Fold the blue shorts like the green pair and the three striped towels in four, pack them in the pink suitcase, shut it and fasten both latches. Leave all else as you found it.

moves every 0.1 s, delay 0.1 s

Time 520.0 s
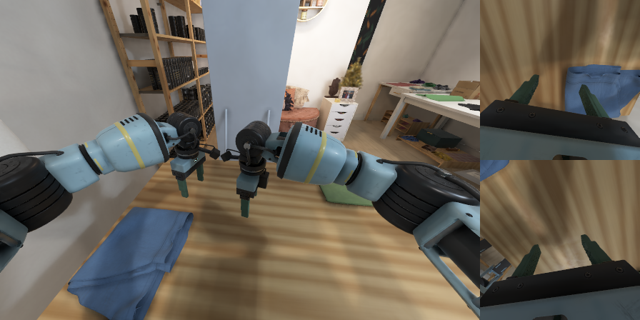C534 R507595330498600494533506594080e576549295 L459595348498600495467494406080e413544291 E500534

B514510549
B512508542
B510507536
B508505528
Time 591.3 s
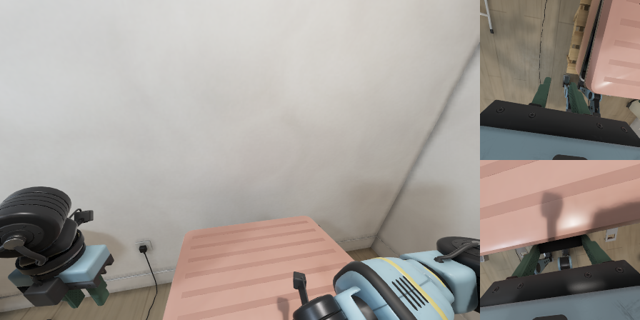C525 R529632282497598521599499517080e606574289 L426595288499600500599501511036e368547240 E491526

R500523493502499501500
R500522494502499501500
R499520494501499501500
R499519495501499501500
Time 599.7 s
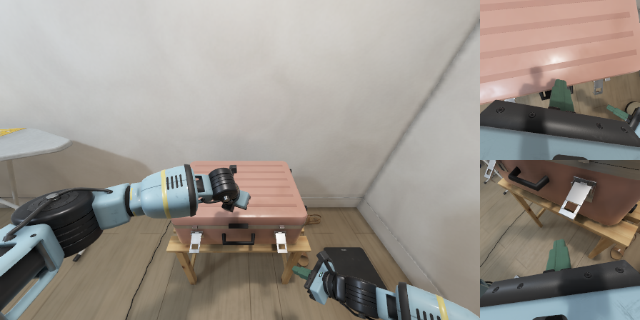C535 R551669313445565553570500572000e629589241 L501624353520588544592498462000e427565291 E500535

L537517528508506497500
L530514523507505498500
L516507512504502499500
hold
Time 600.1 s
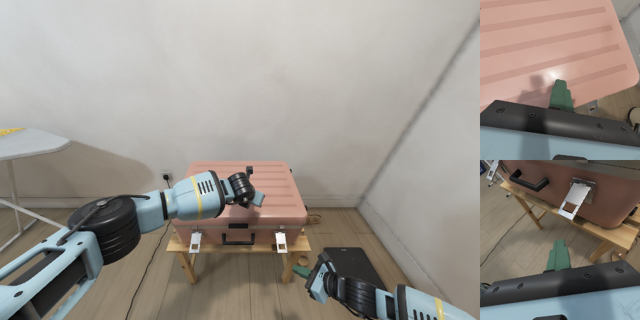C535 R551669313445564553569500572000e629589241 L514630362526583550589499455000e439569291 E500535

L499500500
hold
hold
R496507507503500503500 L500504500
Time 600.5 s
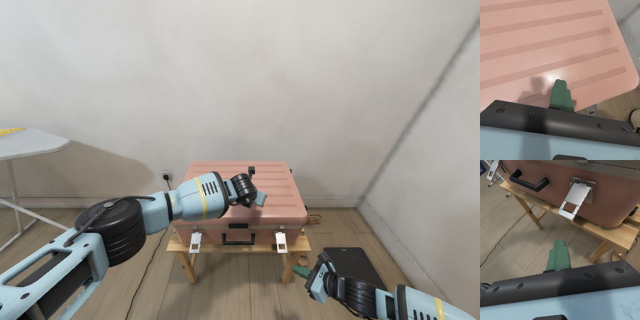C535 R551669313445564553569500572000e629589241 L515630363526582551589500455000e441569290 E500535

R493514515507500507500 L500507500
R492519517509500509500 L500509500
R493518517509500509500 L500507500
R492518517509500509500 L500507500
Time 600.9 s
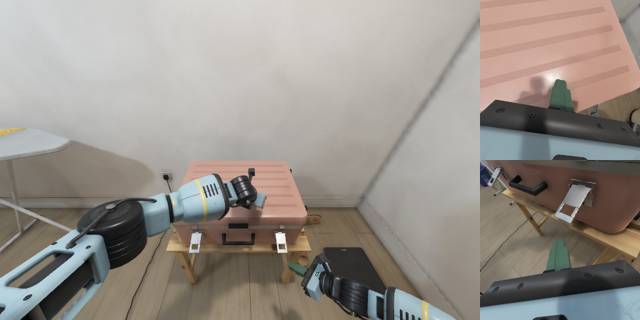C535 R549674318440555558569500572000e623597239 L515633363526582551589500455000e441570290 E500535

R492516517508501508500e474519508 L500506500
R490510518506501506500e478511515 L500506500
R487502522504500503500e482504520 L500505500
R485500522502500502500e483502521 L500505500
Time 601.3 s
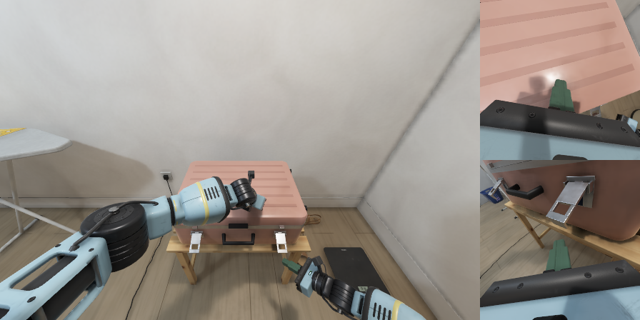C535 R544681327434540564570500572000e610606245 L515635364526582551589500455000e442572290 E500535

R486500521e484500519 L500506500
R491500513e490500512 L500507500
R497500505500500500500
R501501501
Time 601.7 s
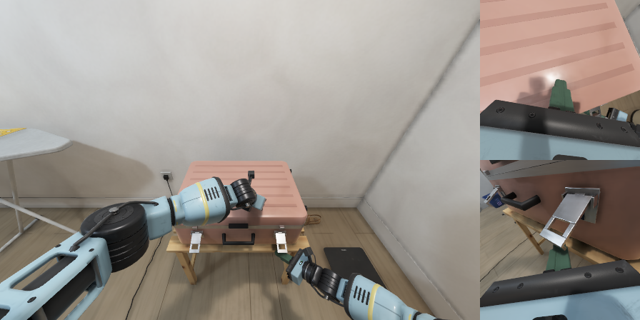C535 R539680333433538564569500572000e606606251 L515635364526582551589500455000e442572290 E500535

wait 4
R500501501
hold
R500501501
hold
hold
R500496497
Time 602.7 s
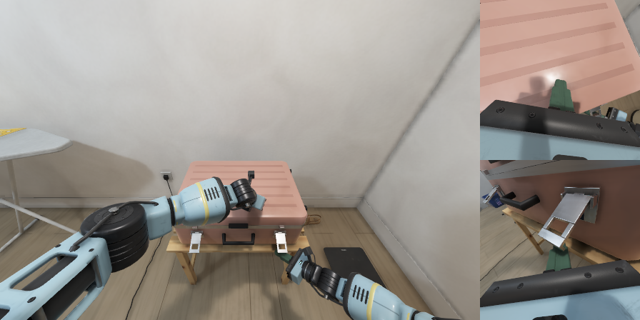C535 R539681334433538564569500572000e606606251 L515635364526582551589500455000e442572290 E500535

R500491493
R501490492
R500489493e512495494
R500488493e512493496
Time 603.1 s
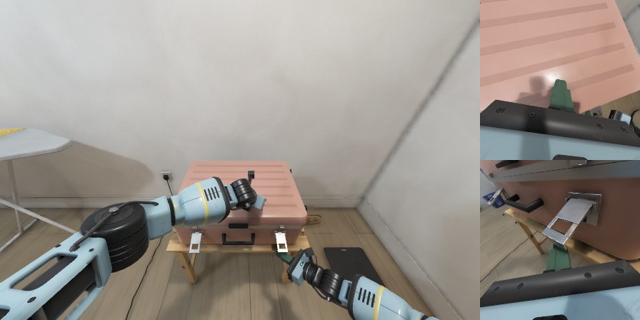C535 R540678331434538564570500572000e609605248 L515635364526582551589500455000e442572290 E500535

R501487494e512493494
R501487495498502498500e511497488
R501486496495504495500
R500485497494505494500
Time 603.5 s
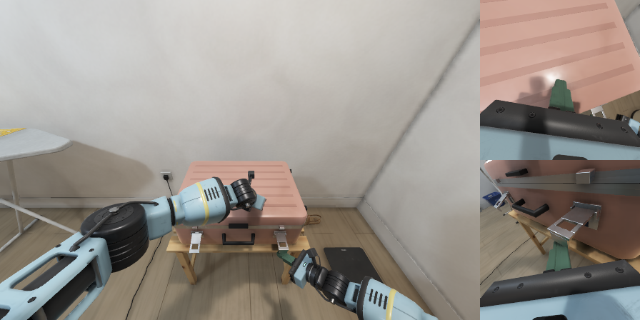C535 R540672328436541565571500570000e615603243 L515635364526582551589500455000e442572290 E500535

R502484499494505494500
R502484500493505494500
R502484502493505494500
R502485504493505494500
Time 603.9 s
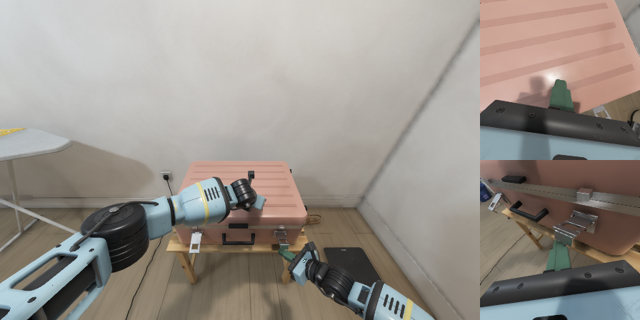C535 R540664327445553564576500565000e615607234 L515635364526582551589500455000e442572290 E500535

R501486505493505494500
R501486507493505494500
R502487507493505495500
R502487509493505495500
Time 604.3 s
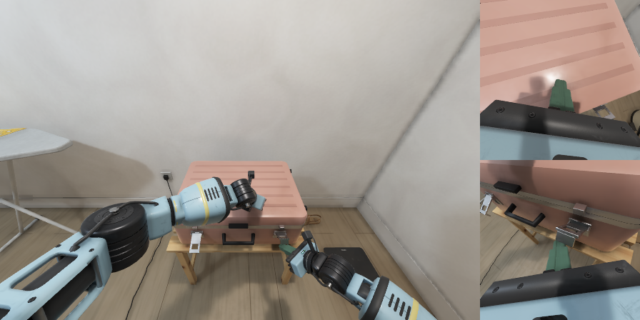C535 R541658329454564562580500560000e613609235 L515635364526582551589500455000e442572290 E500535

R501489509493505495500
R500491509494504496500
R500491510494504496500
R501493509494503497500
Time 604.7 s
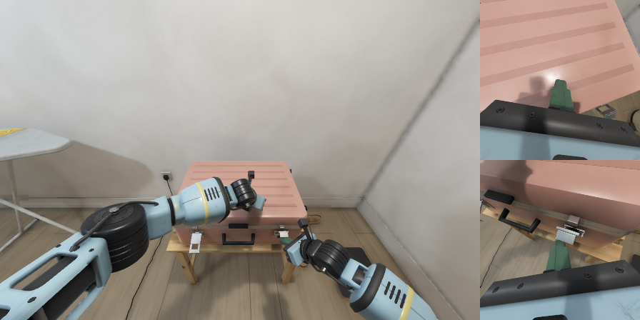C535 R541653332463573558584500554000e610608241 L515635364526582551589500455000e442572290 E500535

R501495507495503497500e499494515
R501498504
hold
hold
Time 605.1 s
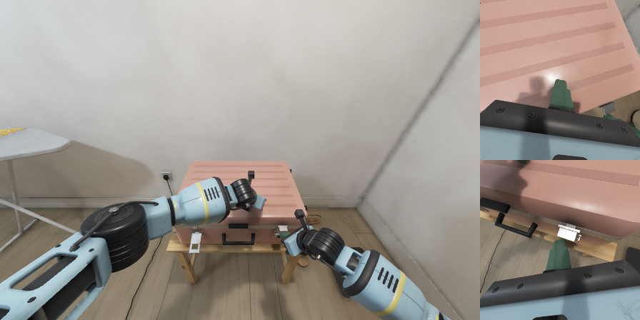C535 R541651335467577555586500551000e609607245 L515635364526582551589500455000e442572290 E500535

hold
R500502503
R500502505
R500502505
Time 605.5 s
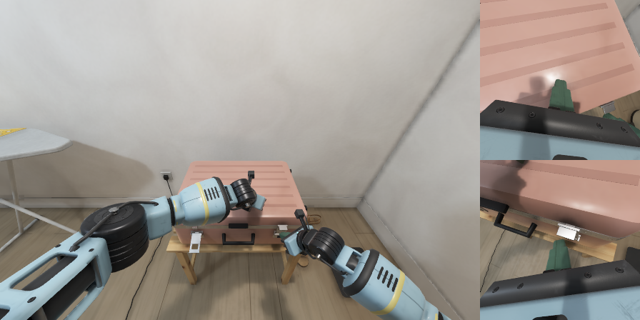C535 R541652336467577555586500551000e609607245 L515635364526582551589500455000e442572290 E500535

R500501504
R500501504
R500500504
R500501503
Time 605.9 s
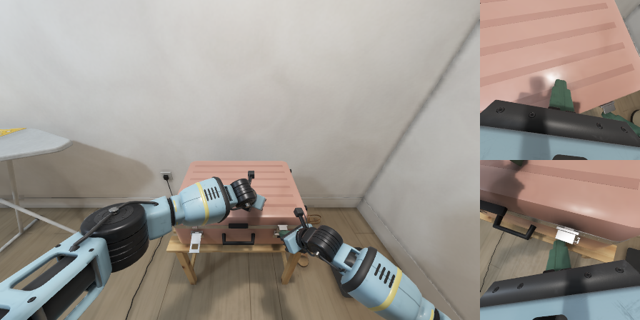C535 R541652337467577555586500551000e608607246 L515635364526582551589500455000e442572290 E500535

hold
hold
R500500503
R500500504
R500499505
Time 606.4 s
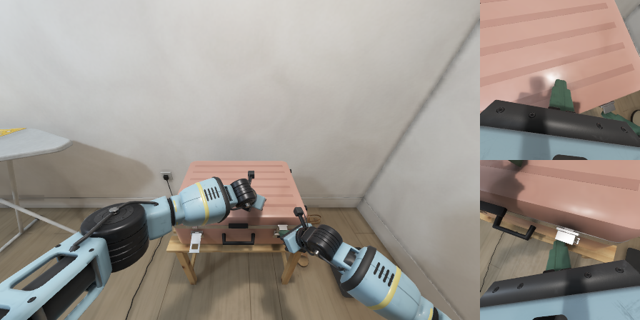C535 R541652337467577555586500551000e608607247 L515635364526582551589500455000e442572290 E500535

R500499506
hold
hold
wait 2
R500499499 L493495497
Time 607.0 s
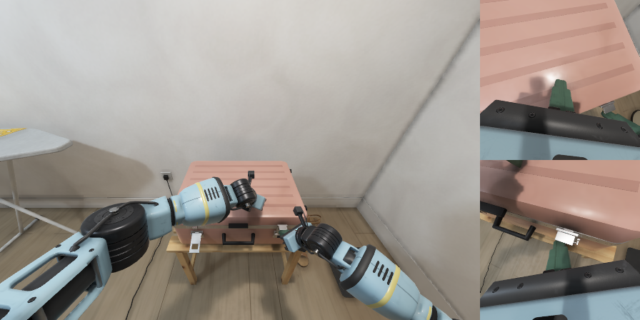C535 R541652338467577554586500551000e608607247 L515635364526582552589500455000e442572290 E500535

R500499493 L484486492e474489504
R500494488 L474486484500502500500
R500488485 L468496473500504500500
R500479490 L466503470500504500500
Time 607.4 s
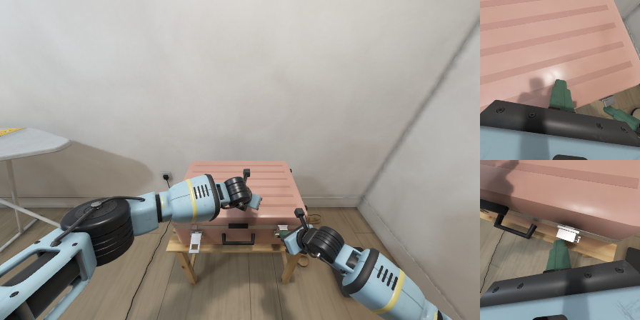C535 R541650334467577555586500551000e609607244 L509631360527582551589500454000e432569290 E500535

R500470495 L465505470499504500500
R500465499 L465505470499504500500
R498466501 L465504470500504500500e456498485
R487478509499500499500 L465504470500505500500e458496483
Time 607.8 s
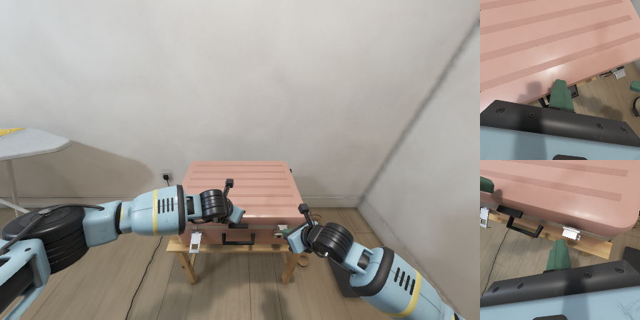C535 R541637332467577555586500551000e613603246 L492633345530582549585500448000e407569284 E500535

R475490518498501499500 L465504470499505500500e460497481
R469496523498501499500 L466504471499504500500e462497479
R469496524498501499500 L467506471500504500500e464498477
R470495523498501499500 L469513475501504499500e468502475
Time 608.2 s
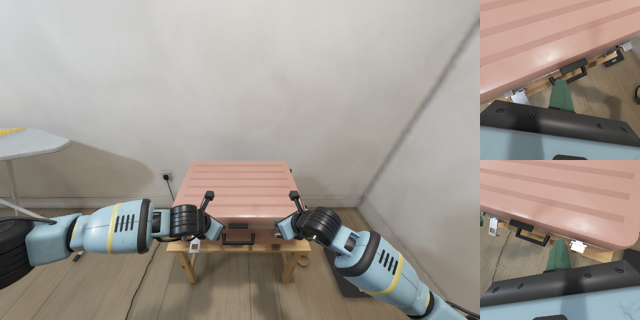C535 R531632339469579553586500551000e600604258 L478634332533582547582500442000e391568275 E500535

R470495523498501499500 L473522481502504497500e473507475
R469496523498501499500 L475525484503504497500
R469496523498501499500 L475526484503503497500
R469495523499501499500 L474525485503503497500
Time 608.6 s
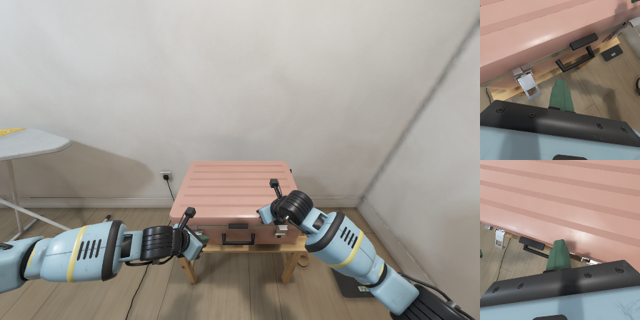C535 R517630349471581551587500550000e585602269 L466643323538579548578500438000e380572264 E500535

R469496523499501499500 L474525485503504497500
R469500519499501499500 L475525484503504497500
R470504514 L476526485503503497500e486512472
R469506511e476487513 L480528488504503496500e491521469
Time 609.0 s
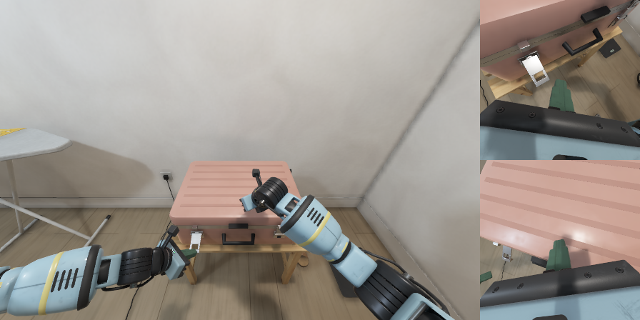C535 R504629357473582550587500549000e571598276 L455654316544575549575499434000e374576252 E500535

R469505511e477484514 L483530491506502494500e496527468
R470505511e475484512 L485531492507502493500e500529468
R471506510e475484511 L486530492506502494500e502527470
R482503507e485488508 L491519494504501496500e503517481
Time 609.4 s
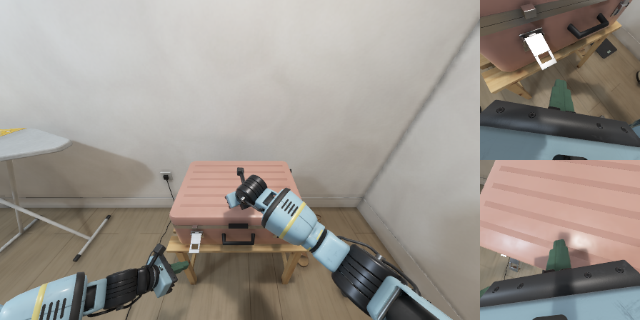C535 R491632362473582550588499548000e560591281 L447667312552567553572499431000e373588239 E500535

R494501502
hold
hold
R500504500 L503507508504500497500
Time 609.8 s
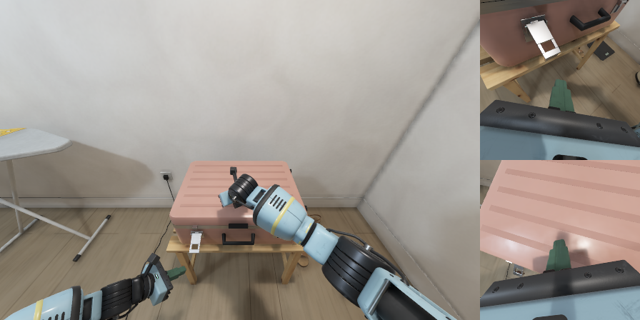C535 R487632363473582550588499548000e559589282 L446670311554564555572499430000e373589237 E500535

R500507500 L506514515507500493500
R500508500 L506517516508500491500
R501507500 L506516517509500491500
R500506500 L506516516509499491500e524524502
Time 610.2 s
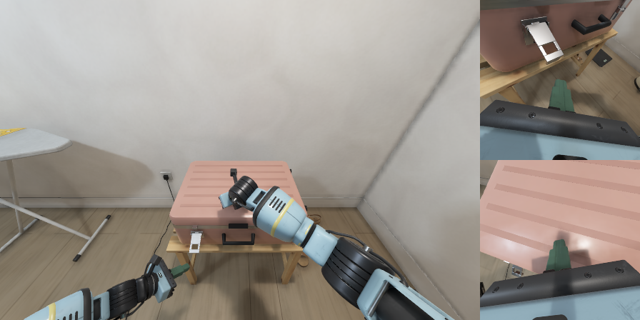C535 R488635363473582550588499548000e559590282 L448675317560553560571499430000e381599236 E500535

R500505500 L507515517508499491500e525519508
R500504500 L510508520506500494500e522511515
R500506500 L513501523503500497500e518505520
R500507500 L514497525502500499500e516500523
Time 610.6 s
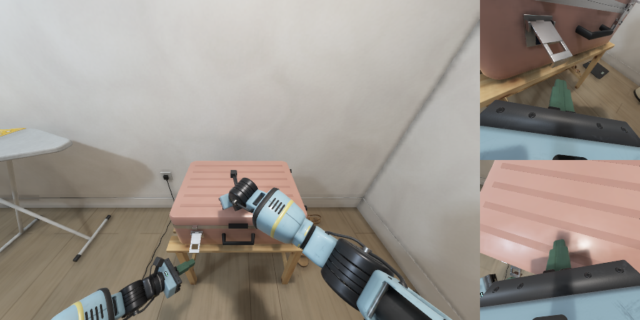C535 R488636363473582550588499548000e558590282 L451680324564540565572499430000e389605240 E500535

R500508500499500500500 L514498523502500499500e515499522
L508499516
L503500506
hold
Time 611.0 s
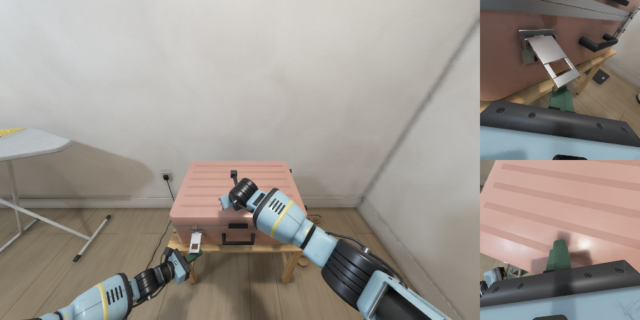C535 R487636363472582551587500548000e558591282 L456679333565537567572500430000e395605248 E500535

hold
hold
L500501501
L499502501
hold
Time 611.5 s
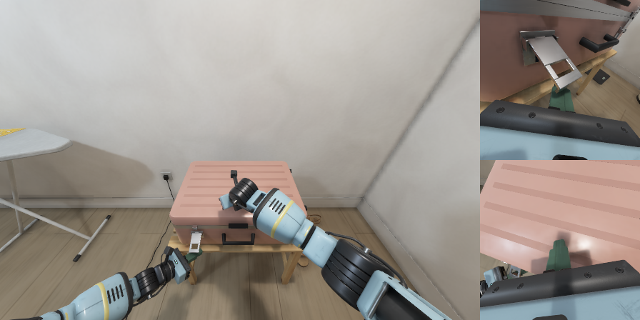C535 R488636363472582551588500548000e558591282 L456679333565537567572500430000e395605249 E500535

hold
hold
L500497497
L501493492
L500491490
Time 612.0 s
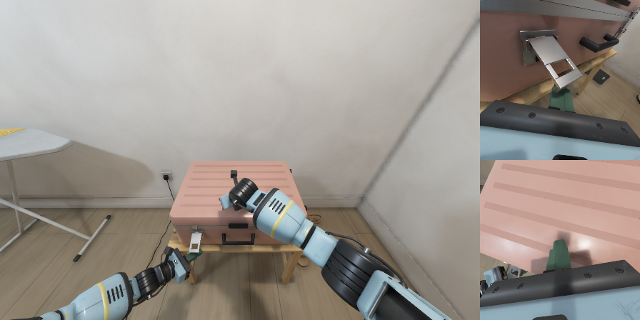C535 R488636363472582551588500548000e558591282 L456678332565537567572500430000e393604247 E500535

L499490492e488494493
L499488493e487492495
L499487494499499500500e487492495
L499487494497498502500
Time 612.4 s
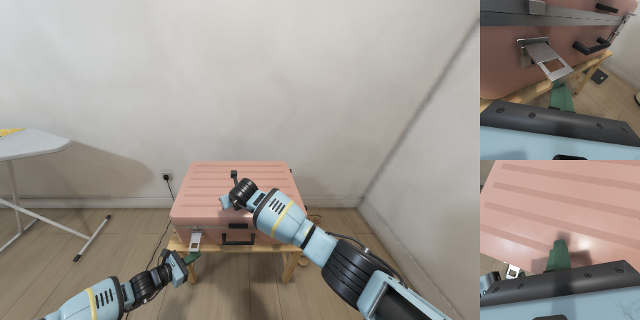C535 R488636363472582551587500548000e558591282 L456673328564538567572500430000e388602244 E500535

L499486496495497504500
L498486497494496506500
L498485498493495506500
L497485500493494507500
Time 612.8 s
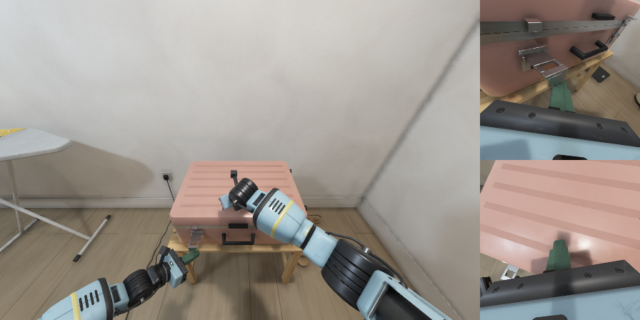C535 R488636363472582551587500548000e558591282 L455667326558547566575500434000e384603235 E500535

L497485502493494507500
L497485504492495506500
L498485506492495506500
L498486507492494506500
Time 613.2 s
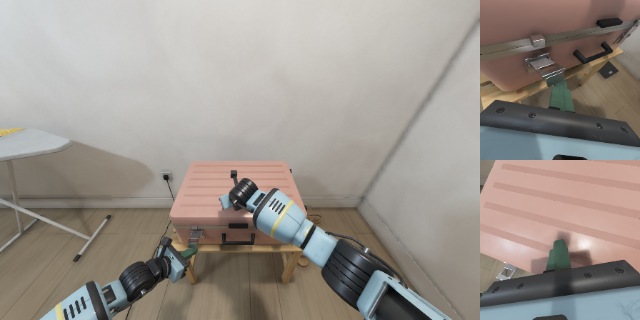C535 R488636364472582551588500548000e558591282 L455661326550558565580500440000e386606230 E500535

L498487507492494506500
L498488508493495505500
L499490509493496504500
L499492510493496504500
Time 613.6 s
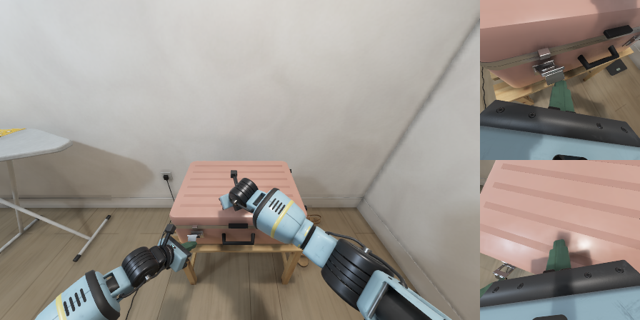C535 R488636364472582551588500548000e558591282 L454655329539569561584500446000e389608233 E500535

L500493510494496504500
L500494509495497503500e503495516
L500495508497498502500e499492515
L499497508
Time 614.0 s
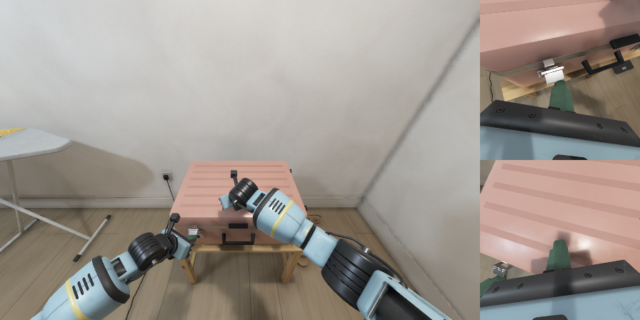C535 R488636364472582551588500548000e558591282 L454652333532576557587500451000e391607240 E500535

L499498507
L500499506
L500499505
L500499505
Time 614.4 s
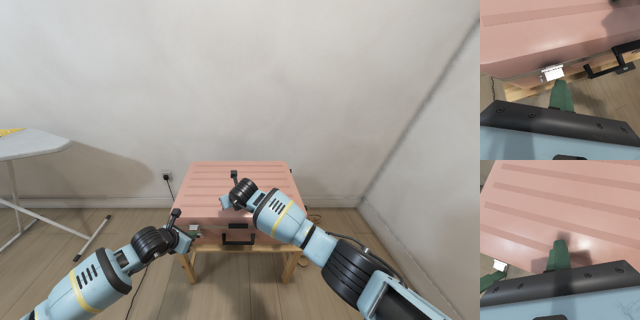C535 R488636364472582551588500548000e558591282 L454650335531577556588500452000e391605243 E500535

L500500504
hold
hold
L500501504
L500501506
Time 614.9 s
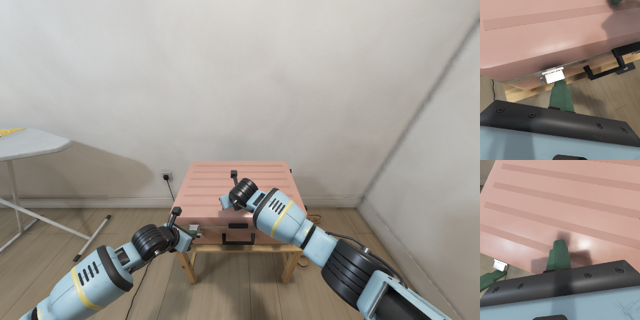C535 R488636364472582551588500548000e558591282 L454650336531577556588500452000e391605244 E500535

L500502507
L499502507
hold
hold
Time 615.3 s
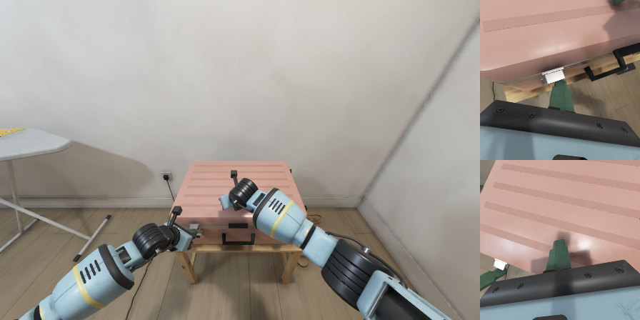C535 R488636364472582551588500548000e558591282 L453651337531577556587500452000e392605244 E500535

L500500504500500500500
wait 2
L500501504
L500500506
hold
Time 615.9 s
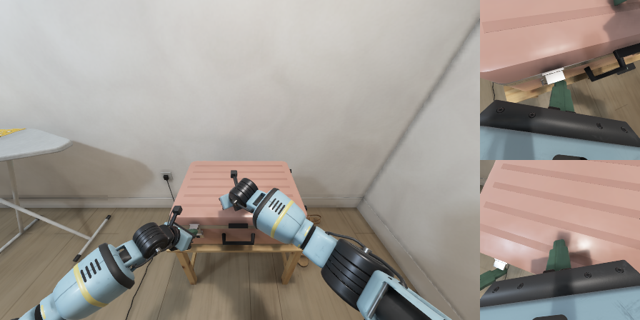C535 R488636364472582551588499548000e558591282 L454651338531577556587500452000e392605245 E500535

L500500507
hold
hold
hold
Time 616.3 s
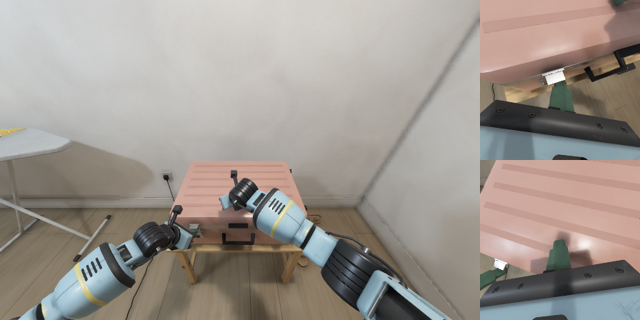C535 R488636364472582551588499548000e558591282 L454651338531577555587499452000e392605245 E500535

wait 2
R501506499 L500499504
R508496496 L500498499
R517486492 L500497492
R529485484 L499493486
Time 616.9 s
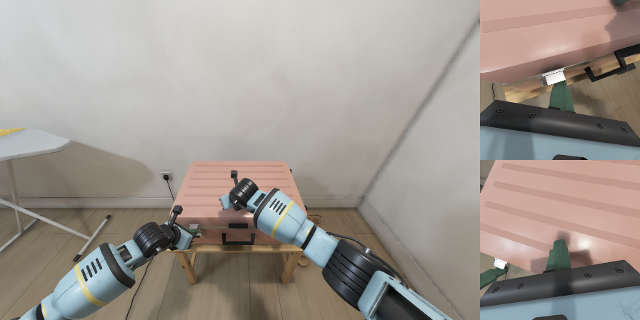C535 R490635362473582550588500548000e563591281 L454651337531577556587500452000e392605243 E500535

R538493475501499501500 L499489483
R544501471502498501500 L500481490
R545501472 L500472496
R544501472501499501500 L500468499
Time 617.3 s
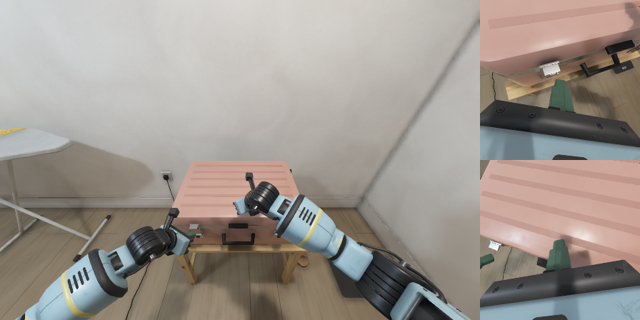C535 R506632352471581551587499550000e584597274 L454644332531577556588500452000e388603242 E500535

R544501472501499501500 L502470501
R544502471501499501500 L517479511499499500500
R542503473501499501500 L534489522498499501500
R536513479501499501500 L543494527497499502500
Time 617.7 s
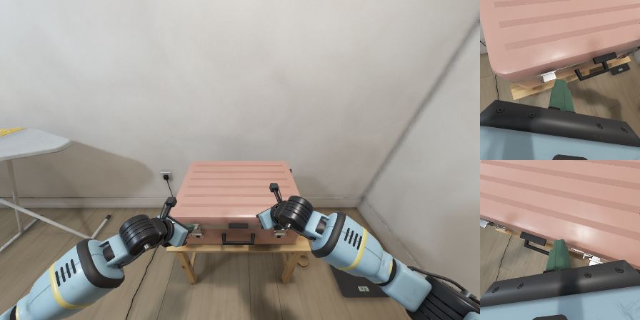C535 R525632341469579553586500551000e605598262 L459633335531577556588499452000e394603250 E500535

R528523485502499501500 L543494528497499502500
R523528486502499501500 L542494527498499501500
R523528488502500501500 L542494527498499501500
R518528494 L543494527498499502500
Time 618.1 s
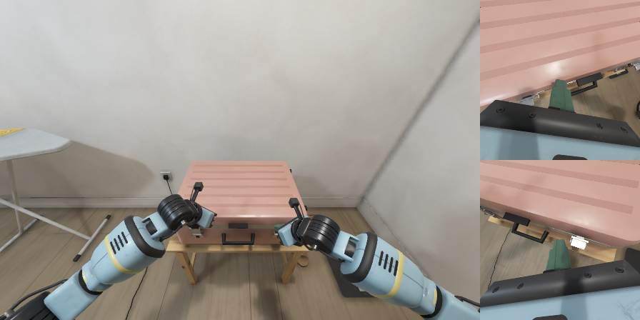C535 R538642334468577555586500552000e614599251 L477631347528580553588499453000e413602265 E500535

R510527501 L543494526498499502500
R503519504 L544500523
R500509505 L545505519
L546508517500500500500e541483517
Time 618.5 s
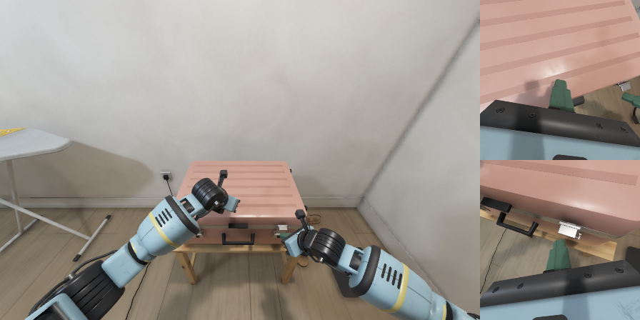C535 R541651334467577555586500551000e613601249 L495630358526582551589500454000e432597275 E500535

L544509515e537479517
L527511510e522484511
L509513503e505493505
R500500500 L499512500e498498501
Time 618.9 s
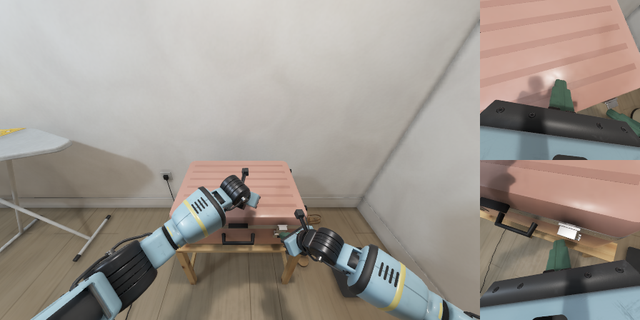C535 R541651335467577555586500551000e613601249 L510634364526582551589500455000e442590280 E500535

L498509500
L499506500
hold
hold
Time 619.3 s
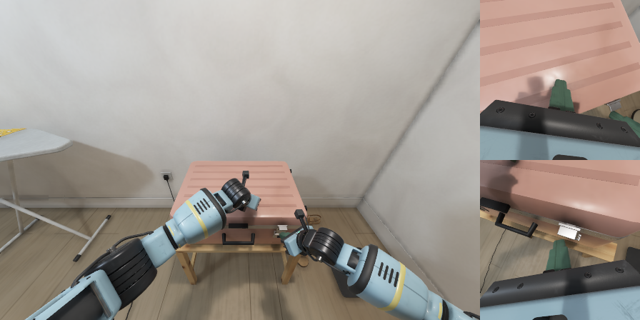C535 R541651335467577555586500551000e613601249 L510636364527582551589500455000e442591280 E500535

hold
R500500504 L499507500
R500500507
R500500508 L499508500
R500501507
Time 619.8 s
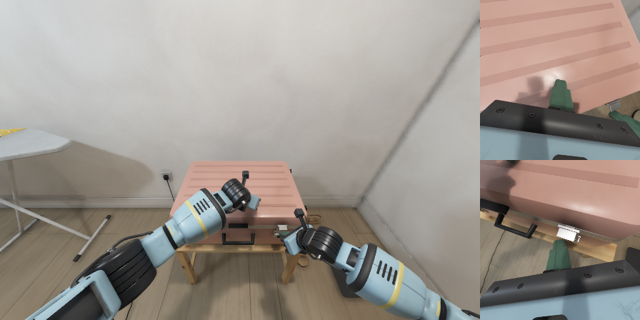C535 R541651336467577555586500551000e613601250 L510636364527582551589500455000e442591280 E500535

R500501507
R500500508
R500500508
R500500509
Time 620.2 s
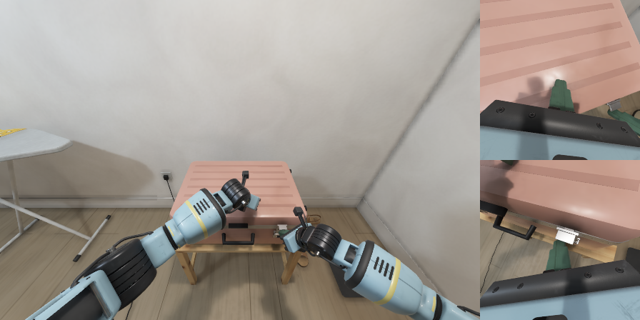C535 R541652338467577555586500551000e612601252 L510636364527581552589500455000e442591281 E500535

hold
hold
hold
hold
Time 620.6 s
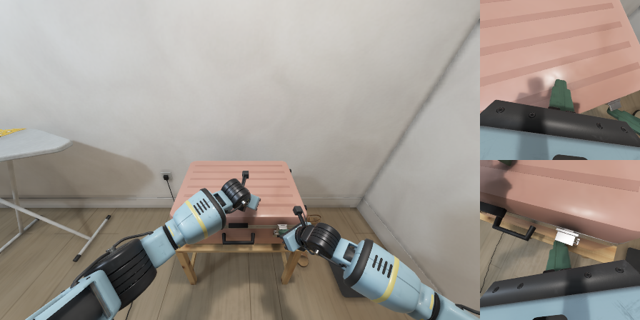C535 R541652339467577554586500551000e612601252 L510636364527581552589500455000e442591281 E500535

R500498507
R500498508 L499509499
R500497509
R500497509
L499509499
